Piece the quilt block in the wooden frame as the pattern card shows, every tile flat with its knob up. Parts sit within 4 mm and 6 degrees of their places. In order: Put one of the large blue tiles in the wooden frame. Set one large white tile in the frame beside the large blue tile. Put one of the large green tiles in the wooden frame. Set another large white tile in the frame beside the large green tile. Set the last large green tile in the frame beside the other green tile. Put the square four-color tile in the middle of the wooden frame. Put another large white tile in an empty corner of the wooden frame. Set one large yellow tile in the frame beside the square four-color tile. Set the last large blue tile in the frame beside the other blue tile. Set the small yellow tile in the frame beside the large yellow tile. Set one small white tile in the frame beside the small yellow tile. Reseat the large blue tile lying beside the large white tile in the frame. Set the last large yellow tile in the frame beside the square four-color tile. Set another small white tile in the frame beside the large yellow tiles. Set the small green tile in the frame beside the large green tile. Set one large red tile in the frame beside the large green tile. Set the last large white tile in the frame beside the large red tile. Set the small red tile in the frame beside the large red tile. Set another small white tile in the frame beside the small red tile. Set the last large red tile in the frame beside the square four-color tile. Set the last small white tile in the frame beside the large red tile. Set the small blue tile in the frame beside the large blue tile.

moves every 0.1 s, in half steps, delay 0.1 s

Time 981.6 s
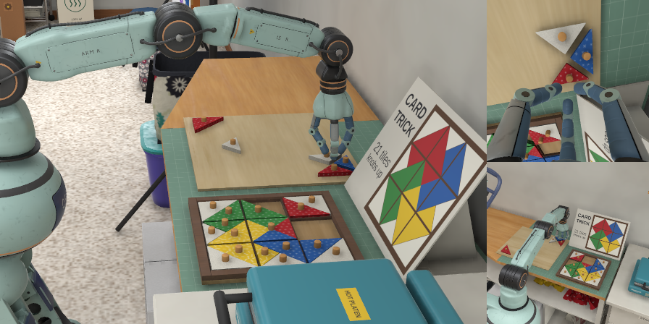C525 R555688684506600501586495449023t500481647i517510647m483510647e466614667

R502508504
R502508500
R500508498
hold
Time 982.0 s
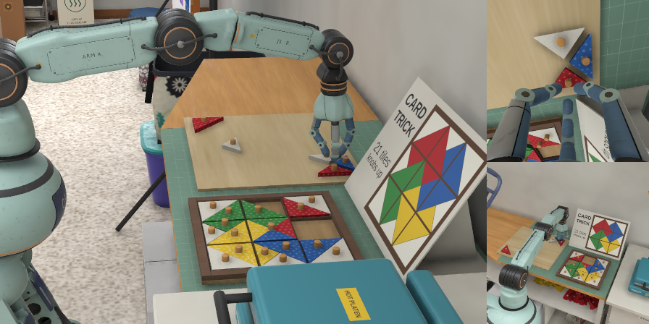C525 R556690685506600501586495449023t500481647i517510647m483510647e467618668

R500502500500500498500
hold
hold
hold
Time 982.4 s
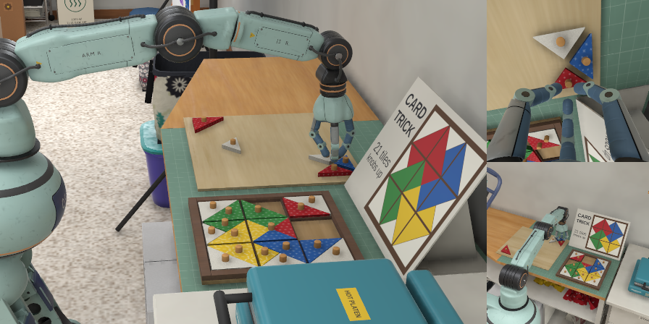C525 R555690685507600501586495449023t500481647i517510647m483510647e467616668

R502508502
R504516502500500498500
R504526502
R502528502
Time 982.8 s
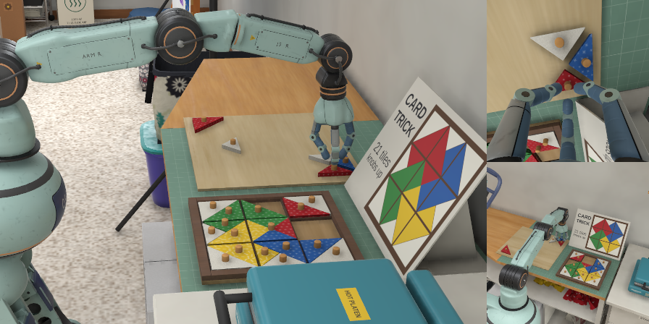C525 R556693685508600501586494449023t500481647i517510647m483510647e467617668

R500526500
R500516500
R500508500
hold
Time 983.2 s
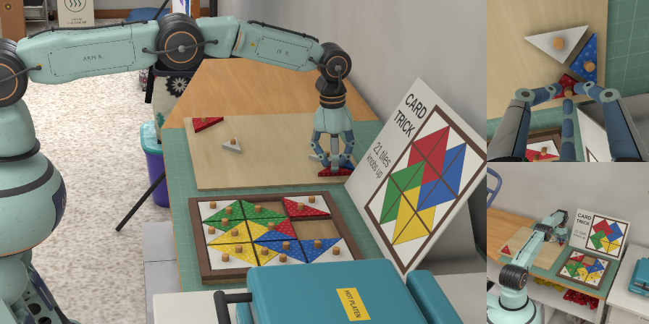C525 R556698686508600501586494449023t500481647i517510647m483510647e467620669

Ri496498500m504498500
hold
Ri496498500m504497500
Ri495497500m505497500
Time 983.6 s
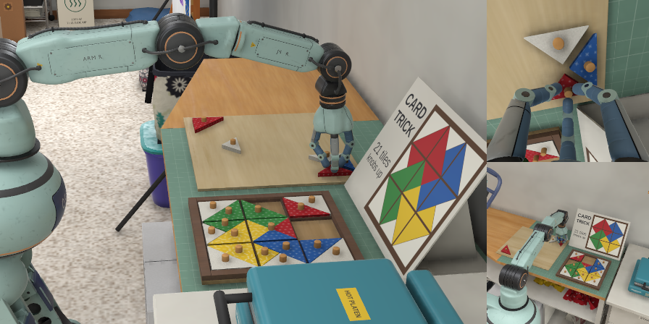C525 R556698686508600501586494449019t500481647i514508647m486508647e467620669

Rm505497500
Ri495497500m505497500
Rt500503499i497498498m503499498
Rt500504499i495497497m504498497
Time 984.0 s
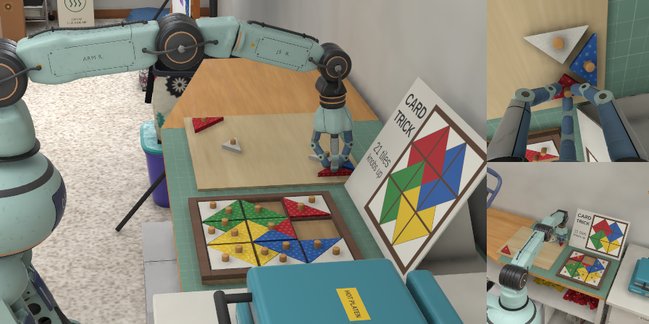C525 R556697686508600501586494449015t500481647i512506648m488506648e467620669

R500502500
Rt500502499
Ri496499498
R494500498500500502500
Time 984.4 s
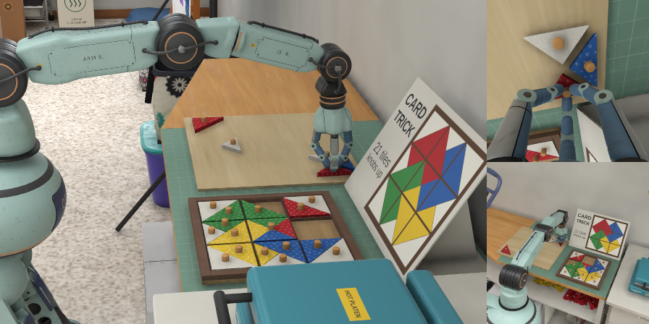C525 R556698686508600501586494449011t500484646i511505646m488505646e467620669

R488500498500500504500
R482500496498500508500
R480500496498500510500
R482500496498500508500
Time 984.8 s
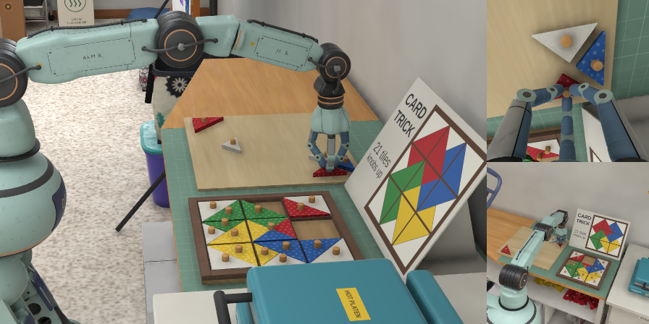C525 R553698685504600501586497449011t500484645i511505646m488505646e467619668

R486500496500500506500
R490500498500500504500t500499500i499501499m502501499
Rt500498501i503503500m498503500
Rt500497501i505505500m495504500
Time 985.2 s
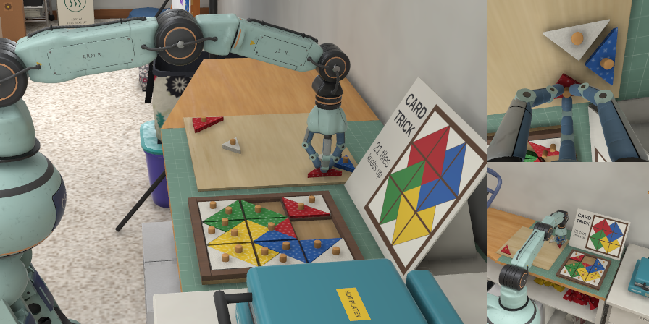C525 R550698684500600500586500449012t500484645i512505646m488505646e467618668

Rt500497501i505504501m495504501
hold
hold
Rm499501500
hold
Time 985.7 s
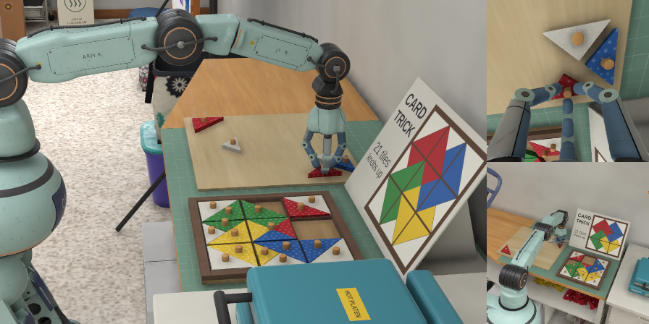C525 R550698684500600500586500449023t500481647i517510647m483510647e467618668

hold
R498500498
Rt500505500i495497500m505497500
hold
R500502500t500505500
Rt500505500i495497500m505497500
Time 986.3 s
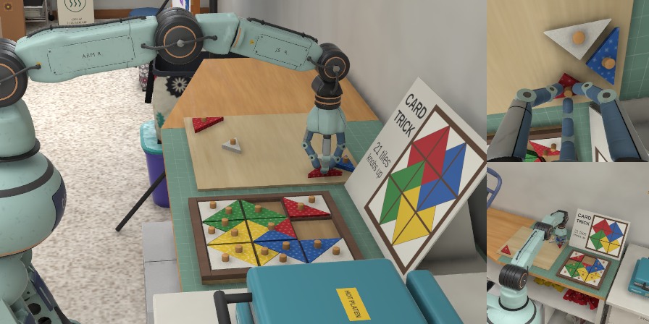C525 R550698684500600500586500449017t500484647i514508647m486508647e467617668

Rt500505500i495497500m505497500
Rt500500499i499500500m505497500
Rt500504498i495497497m505497497
Rt500510495i488493492m512493492
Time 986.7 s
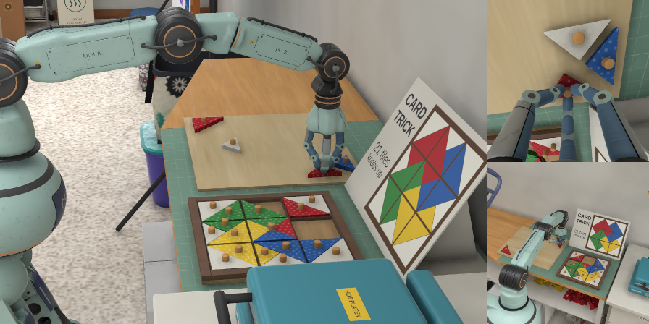C525 R550698684500600500586500449011t500486648i512507648m489506648e467617668

Rt500516492i481489487m517490488
Rt500516491i480488486m518489487
R500498500t500515492
R500488500i481488488
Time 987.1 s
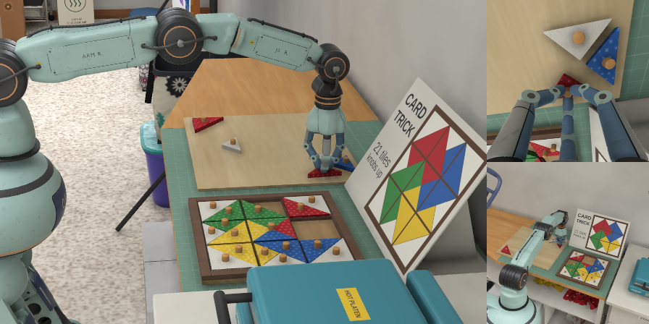C525 R550698684500600500586500449008t500488646i510506646m490506646e467617668

R500474500
R498458496500498500500
R494450490500492500500
R486454476500478500500
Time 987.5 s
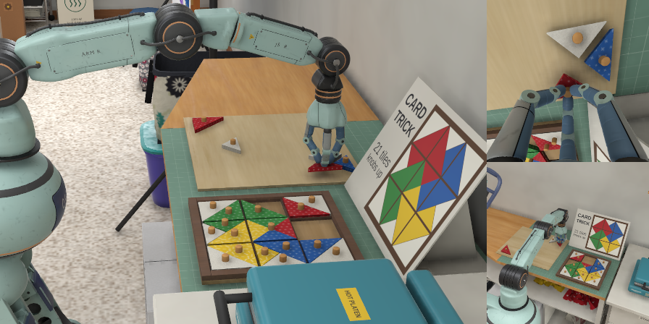C525 R550693684500600500586500449008t500488646i510506647m491506646e466614668

R475466458500462502500
R463482436500444502500
R453494423500432500500
R447498413500422500500
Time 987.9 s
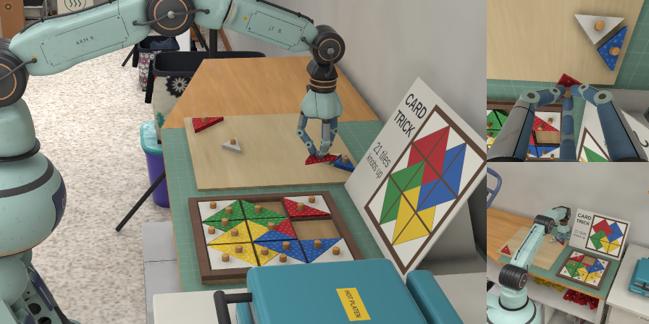C525 R545686675500600500597500475008t500488646i510506647m491506646e462599663

R445498407498416500500
R445500405498416502500
R447500409498418502500
R451502415500422502500
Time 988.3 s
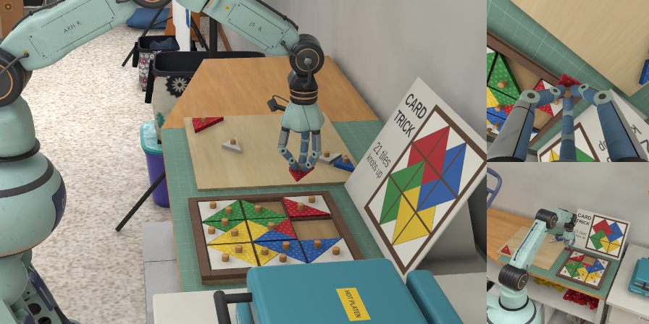C525 R533685656500600500594500534008t500488646i510506647m491506646e456583654

R457506427500432502500
R465514442498448500500
R475518460498462500500
R486524476500478502500
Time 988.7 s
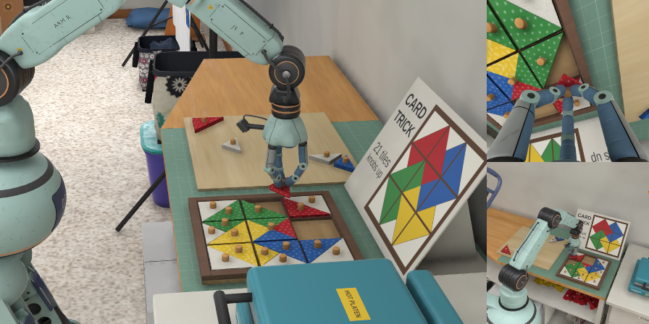C525 R523687639500600500565499576008t500488646i510506647m491506646e451577646

R494526488500490502500
R498520496
R500512500
hold
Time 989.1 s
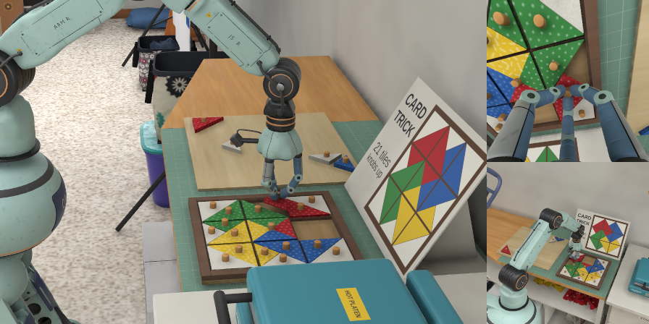C525 R521692636499600500556500583008t500488646i510506647m491506646e452578644

R502502502
R500502500
R500502500
hold
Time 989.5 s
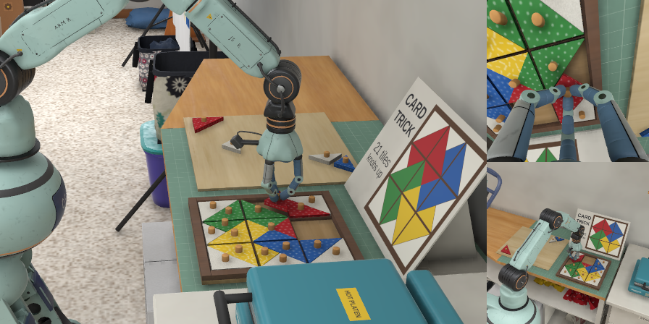C525 R521693636499600500556500583008t500488646i510506647m491506646e452579644

Ri482487487m517489488
hold
R500504500
R500508502500502498500
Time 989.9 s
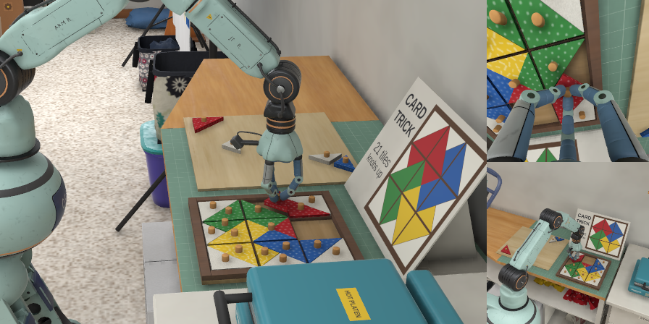C525 R521693636500600500556500583008t500488646i511506647m491506646e452579644

R500512502
R500512500
R500512500
R500512500
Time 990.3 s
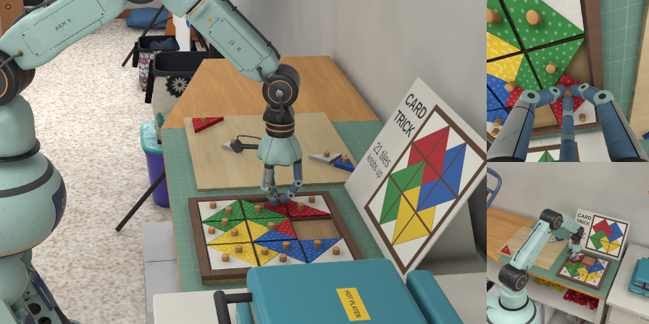C525 R521695636500600500557500582008t500488646i511506647m491506646e453580644

R500510498
R502510498
hold
hold
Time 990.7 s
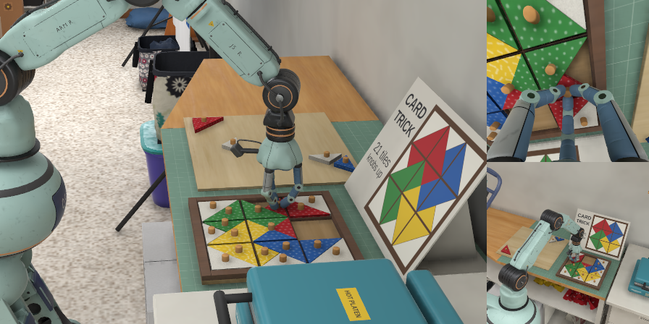C525 R522697636500600500557500582008t500488646i510506646m491506646e454581644

Rt500511494i486491491m513491492
R500500500t500504498i495497497m504497497
Rt500499500i501501500m499501500
R500498500t500497500i503502500m497502500
R500488500t500495500i504502500m496502500
R502478500t500494500i506503500m494503500
R502468504t500496500i504502500
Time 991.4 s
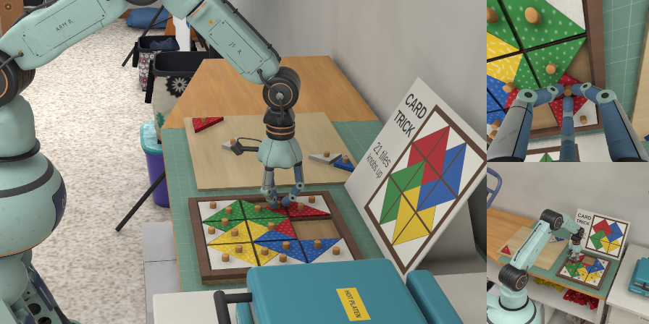C525 R522696636500600500557500582016t500483647i514508646m487507646e453580644

R504462510
R514464528
R525474550500500498500
R533488574502500498500
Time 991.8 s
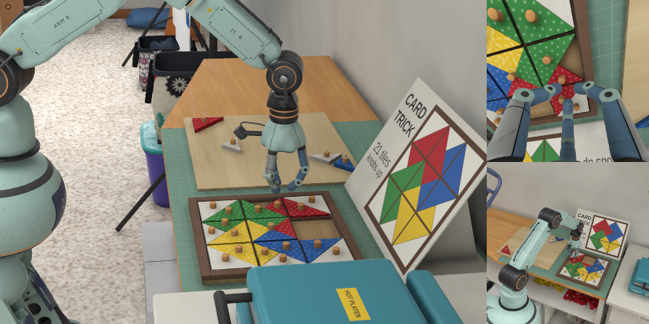C525 R524688640501600500557499582023t500480647i517509647m483510647e451577646

R541496591502500496500
R547500603502500494500
R549502607502500494500
R551500609502500494500
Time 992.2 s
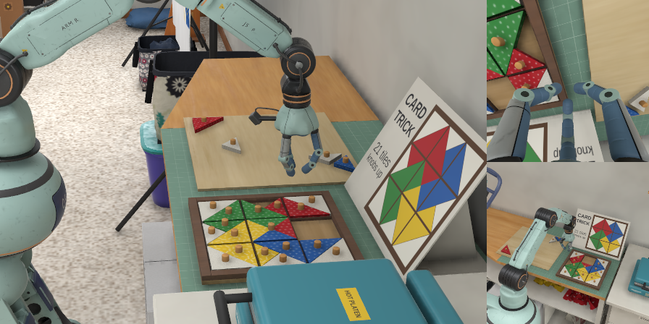C525 R533687660504600501557497582023t500480647i517509647m483510647e454582654

R551500609502500494500
R549500605502500494500
R549502607502500494500
R545502599504500494500
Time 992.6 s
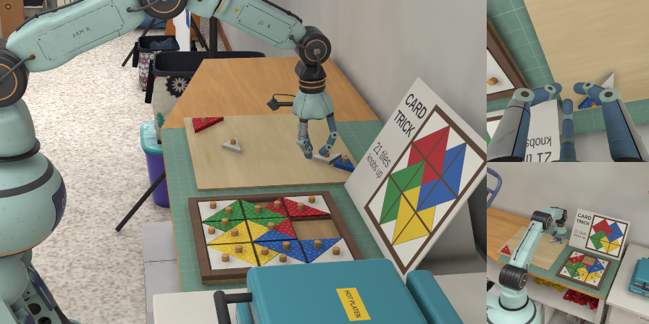C525 R545687684507600502557495582023t500480647i517509647m483510647e459593666

R541504587
R533504570502500496500
R525508548
R514506526502500496500
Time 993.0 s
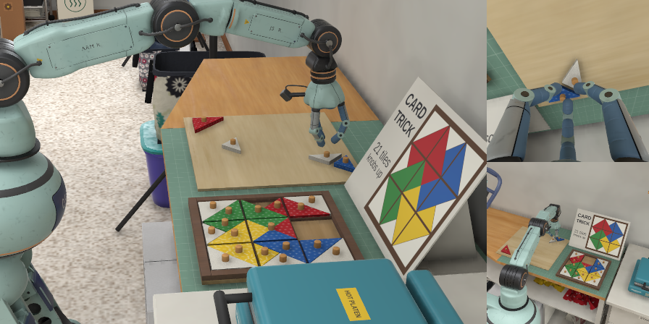C525 R553688701510599503557492582023t500480647i517509647m483510647e464610675

R506508512
R502506504
R500508500
R502506500
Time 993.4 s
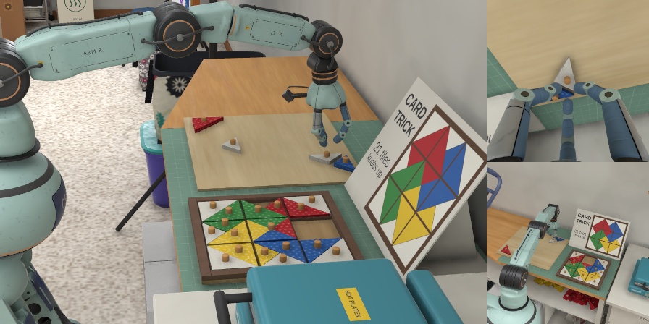C525 R554689704511599503557491582023t500480647i517509647m483510647e464616677

R502504500
hold
hold
hold
R498510500
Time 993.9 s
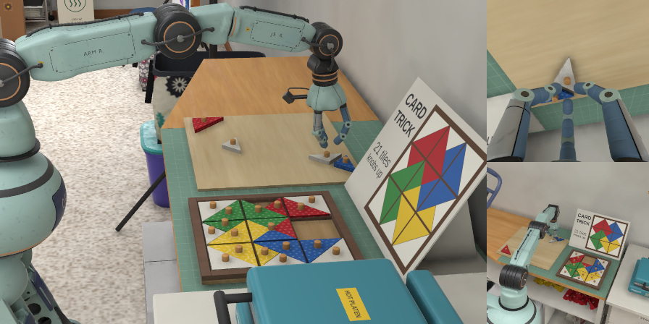C525 R554690704511599504557491582023t500480647i517509647m483510647e465617677

R496520498498500502500
R498526498
R500530500
R500524500
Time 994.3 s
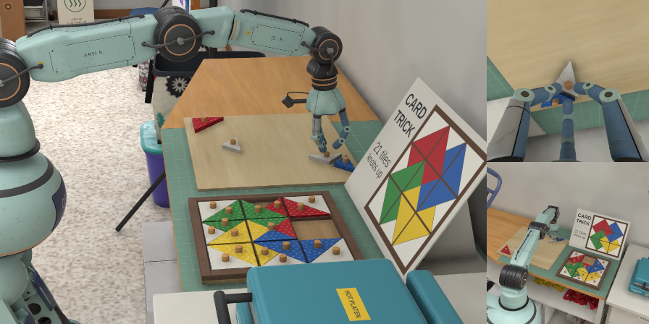C525 R554694704510599503557492582023t500480647i517509647m483510647e465619677

R500518500
hold
hold
Rt500505500i496498500m505497500
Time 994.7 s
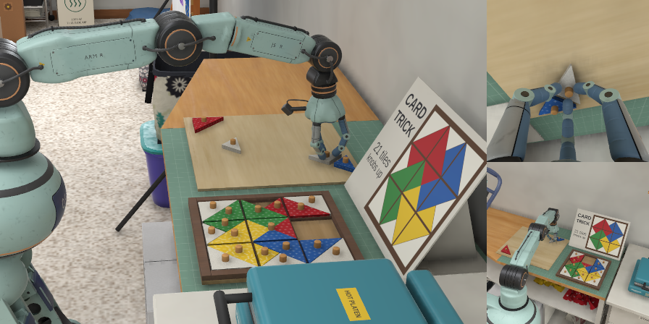C525 R554698704510599503557492582023t500480647i517509647m483510647e465621677

hold
Rt500505500i496498500
Rt500505500i495498500m505497500
Rt500501500i499500500m503499500
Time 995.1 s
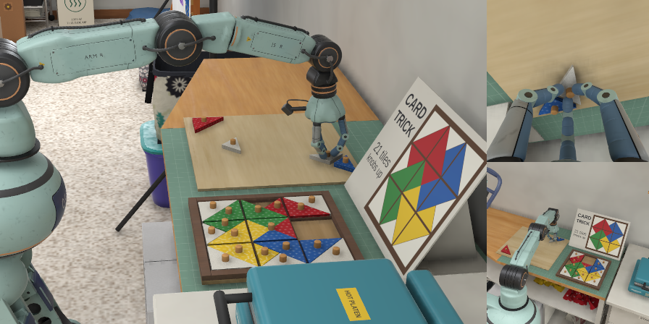C525 R554698704510599503557492582016t500484647i514508647m487508647e465621677

Rt500503498i496497497m505497497
R498502500t500504498i496497497
R492502498500500504500t500504498
R486500496498500506500
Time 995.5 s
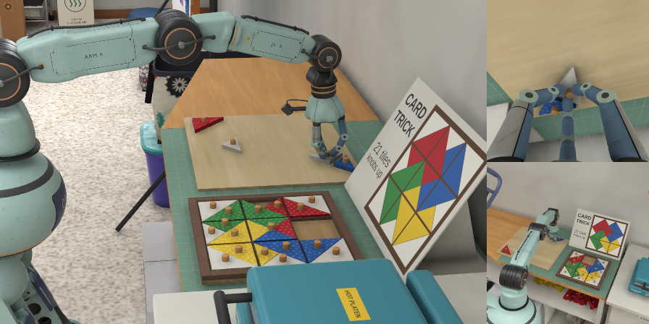C525 R553698704510599503557492582014t500485647i513507646m488507646e465621677

R480500494498500508500
R474500492496500512500
R476500492496500512500
R482500494498500508500
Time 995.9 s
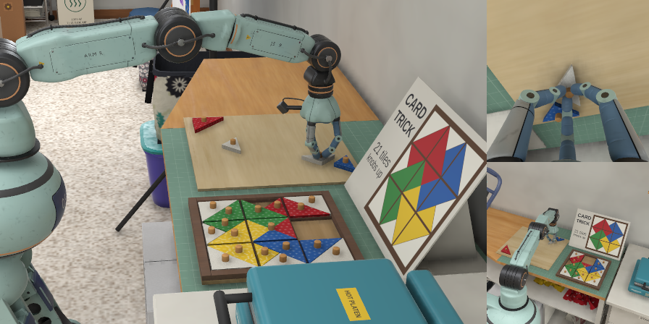C525 R548698702503600501557498582011t500488645i513506646m488505646e465619677

R490500496t500498500i498500499m502501499
Rt500495501i501502500m498503500
Rt500493501i503504501m495504501
Rt500494501i503504501m495504501
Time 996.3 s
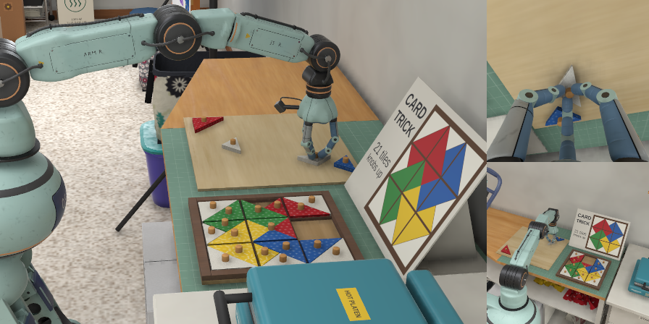C525 R546698702500600500557500582014t500485646i514507646m487507646e465618677

hold
Ri502501500
Ri501500500
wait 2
R502500502
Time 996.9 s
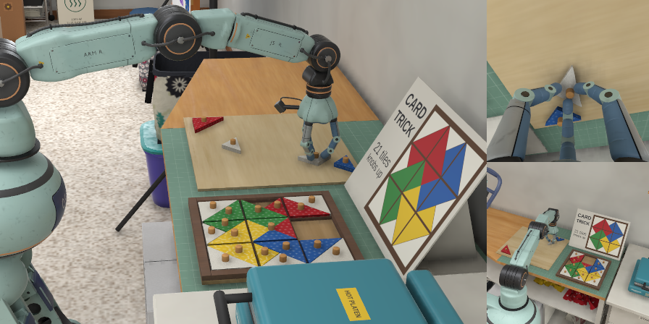C525 R546698702500600500557500582024t500480647i517510647m483510647e465618677

R504502504t500505500i495497500m505497500
hold
Rt500505500
Rt500505500i495497500m505497500
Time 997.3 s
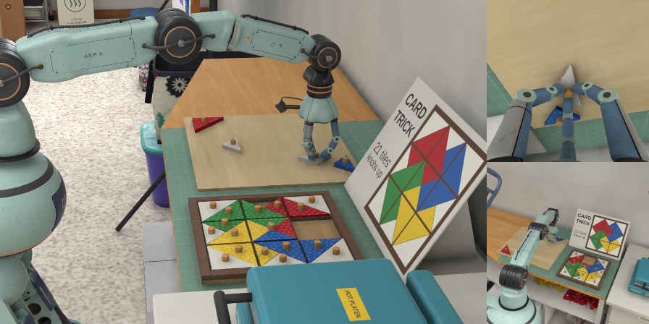C525 R547698702500600500557500582017t500484647i514508647m485508647e465620677

Rt500505500i495497500m505497500
Rt500505500i499500500m505497500
Rt500503498i495497497m505497497
Rt500509495i487493492m512493492
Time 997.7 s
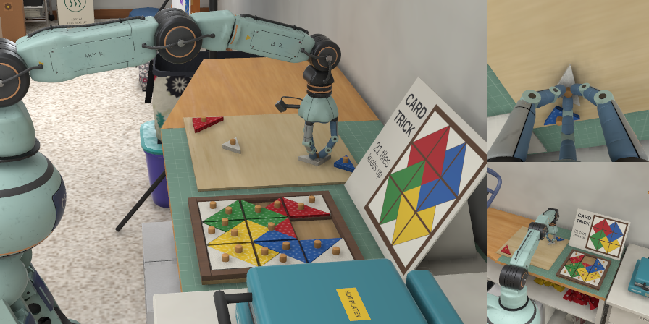C525 R547698702500600500557499582011t500487648i512507648m489506648e465620677

Rt500514491i480489487m518489487
Rt500515492i480489487m519489487
R500498500t500514492
R500488500
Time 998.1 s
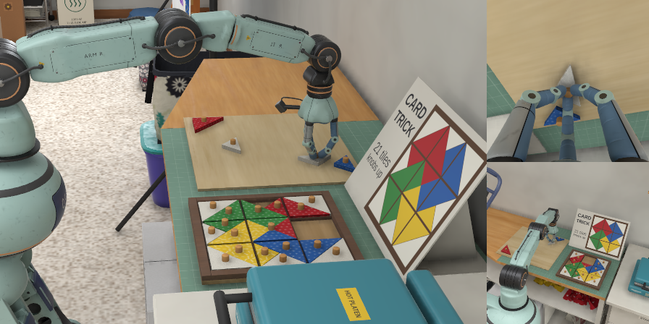C525 R547698702500600500557500582008t500489646i511506646m490506646e465620677

R500474500m518490488
R498458496
R494450488
R484454468
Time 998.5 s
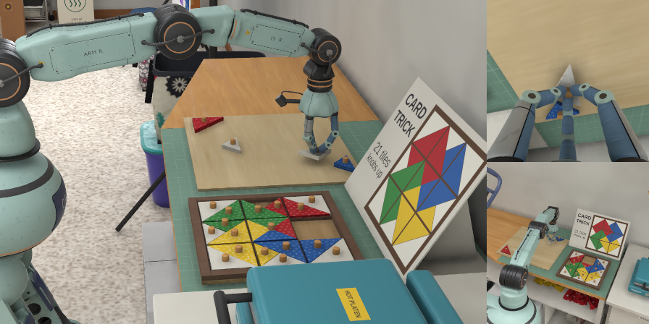C525 R547693702500600500557500582008t500489646i511506646m490506646e464616677

R471466448
R457480421
R445494403
R439498389
